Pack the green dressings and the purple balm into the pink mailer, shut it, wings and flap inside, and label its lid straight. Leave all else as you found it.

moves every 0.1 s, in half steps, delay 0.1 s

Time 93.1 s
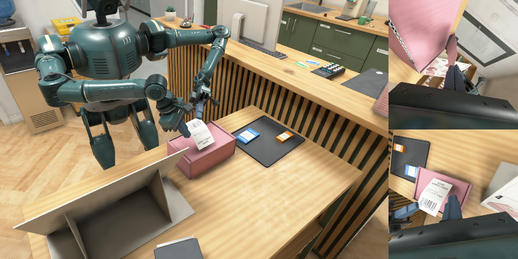C539 R496642412541591508467523409000e399598411 L504643438490521403538410476000e534603557

R505506503 L493560507497498505500
R531532516 L491564509497498505500
R557560532 L493550507497498505500
R573576540 L495538507
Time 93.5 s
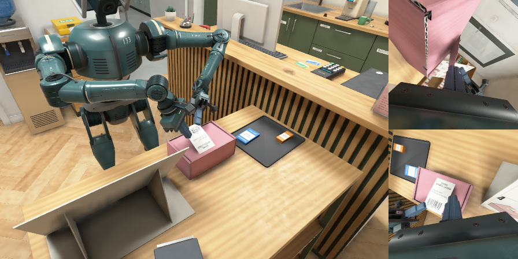C539 R499645413541591508467523409000e401599412 L502652439490519402540411478000e534608556

R568574536 L497530505
R542554522 L498516502
R515532508
R502522498
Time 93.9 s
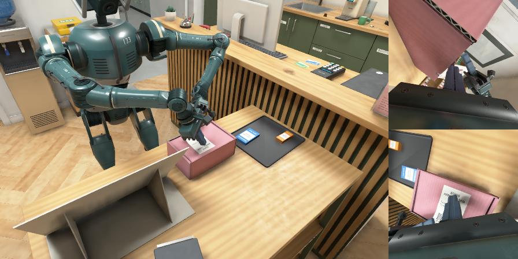C539 R512659420541591509467523409000e414607422 L502658440490518402542412480000e534611555

R500520500
hold
R500508500
R500508500
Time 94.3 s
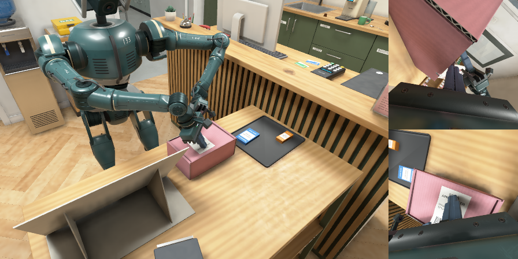C539 R512662420542591508467523409000e414608422 L502658440491518402542411480000e534611554

hold
L500500500498500500510
L500500500498500500509
hold
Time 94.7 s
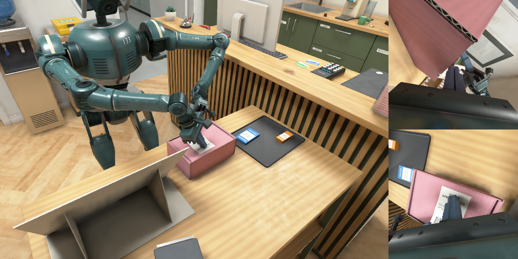C539 R512662420542591508467523409000e414608422 L501658440491518402542411480005e534612554

hold
L503500506
L505494534
R500506500 L508488566502500502540
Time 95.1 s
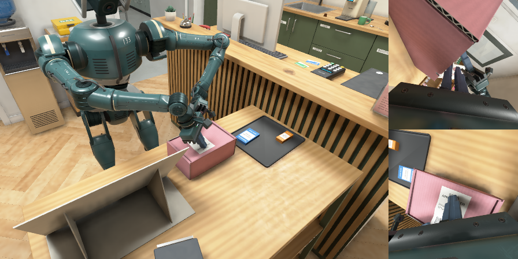C539 R512662420542591508467523409000e414608422 L502658440491517402542411480008e534612555

R498492502 L508496582502500500540
R493478509 L506510578500500500540
R480478527 L504512550500500500540
R466490542 L501504518500500500540
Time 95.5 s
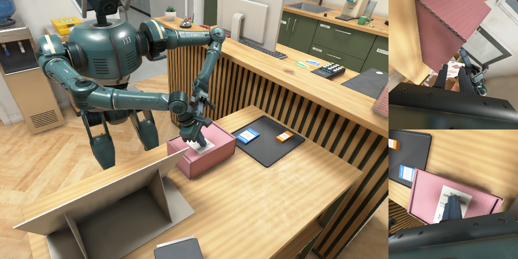C539 R511660421541591508467523409000e414607421 L503657455491518402542412480030e529609571

R473508532 L498500500500502500540
R488518516 L500500498500500500540
R497524507 L502500498500500500540
R499522504 L500500498500500500540
